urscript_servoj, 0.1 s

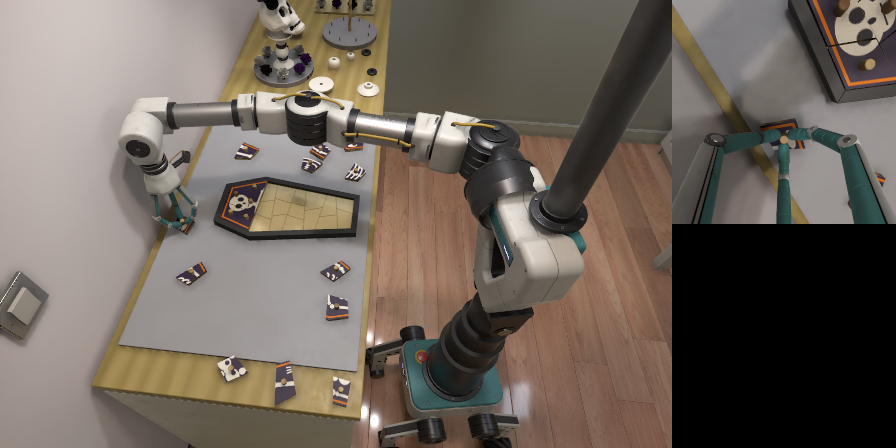R joints 95 26 -87 27 -93 91 70, 768 -303 33, 1 0 -100, -36 93 0, 11, tips 0 -12 199, 11 6 199, -10 5 200. Torso joints 289. Base. Camera 404 399 920, -4 -59 -80, -100 7 -1
servoj([1.6595, 0.4469, -1.5105, 0.4665, -1.6299, 1.5892, 1.2239])
rq_move(239)
set_thumb([0.000, -0.012, 0.199])
set_index([0.011, 0.006, 0.199])
set_middle([-0.010, 0.005, 0.200])
set_torso([0.289])
set_base([0.000, 0.000, 0.0000])

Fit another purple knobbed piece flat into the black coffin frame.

servoj([1.6589, 0.4441, -1.5105, 0.4616, -1.6299, 1.5882, 1.2213])
rq_move(255)
set_thumb([0.000, 0.004, 0.193])
set_index([-0.009, -0.006, 0.191])
set_middle([0.012, -0.007, 0.190])
